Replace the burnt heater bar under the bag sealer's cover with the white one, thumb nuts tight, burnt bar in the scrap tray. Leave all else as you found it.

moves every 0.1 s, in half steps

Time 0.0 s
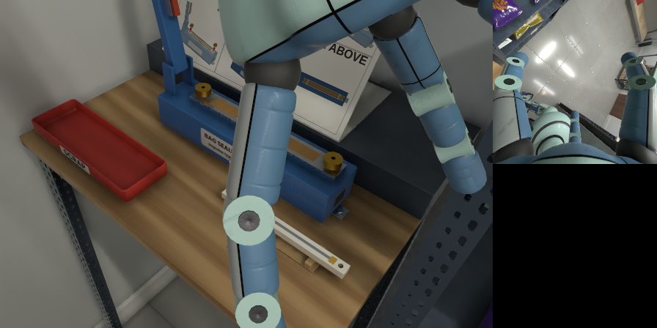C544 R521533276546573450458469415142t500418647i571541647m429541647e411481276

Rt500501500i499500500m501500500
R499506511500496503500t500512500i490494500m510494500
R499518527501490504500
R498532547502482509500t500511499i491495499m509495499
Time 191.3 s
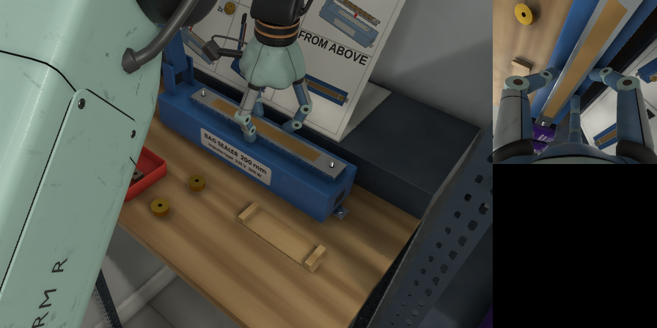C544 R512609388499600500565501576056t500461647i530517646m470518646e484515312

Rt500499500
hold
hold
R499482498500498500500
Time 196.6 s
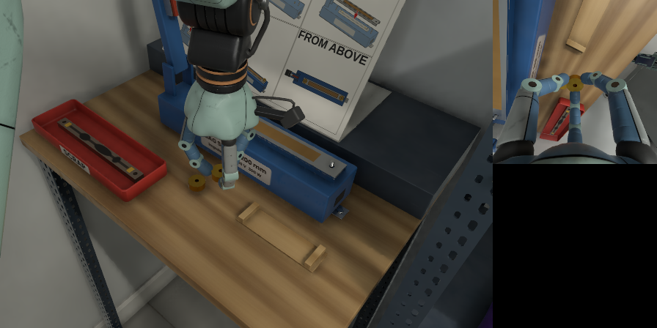C544 R497608361499600500430500428022t500481646i517509646m484510646e474496293

R593462513
R594470512
R597478512
R597482512
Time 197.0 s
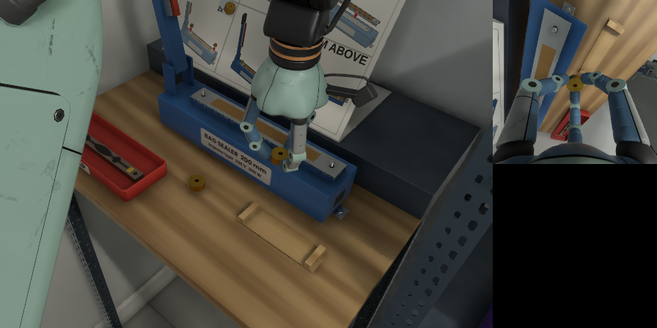C544 R519601364499600500430500428022t500481646i517509646m484510646e482498294

R594488512
R584492512
R560500509
R535508504
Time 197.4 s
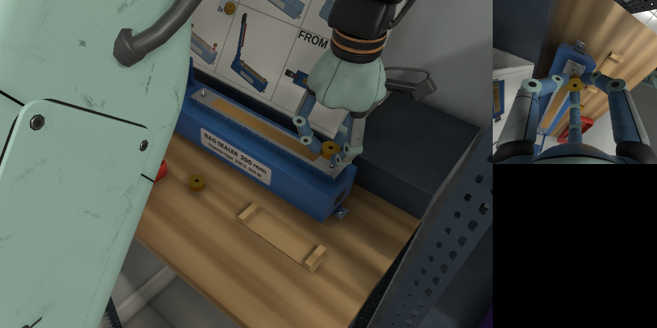C544 R534600365499600500430500428022t500481646i517509646m484510646e490504298

R514508501
R504502502
hold
hold
R500506500
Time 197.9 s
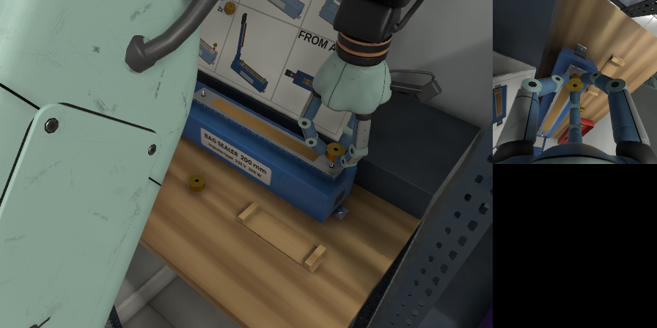C544 R536601366500600500430500428022t500481646i517509646m484510646e491505298

R500510500
R499512498i486493493m512492494
R499510498
R500510500
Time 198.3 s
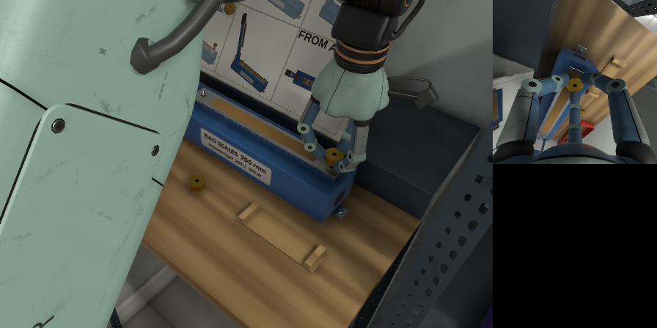C544 R535604365500600500430500428022t500481646i516510646m483509646e491505299

R500508500
R500506500
hold
hold
R500502500500528500500
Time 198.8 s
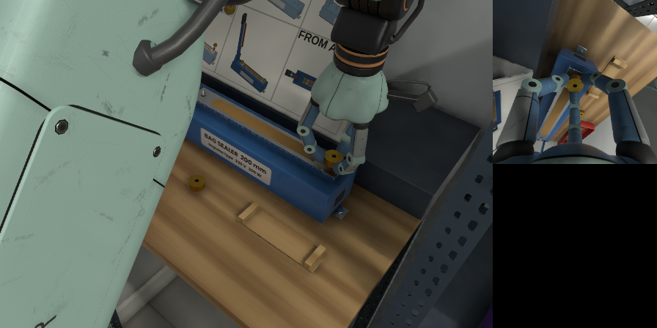C544 R535604365500600500430500428022t500481646i516510646m483509646e491506299

R500502500500558500500i487491493
R500502500500582500500
R500502500499600498500
R500502500499608498500
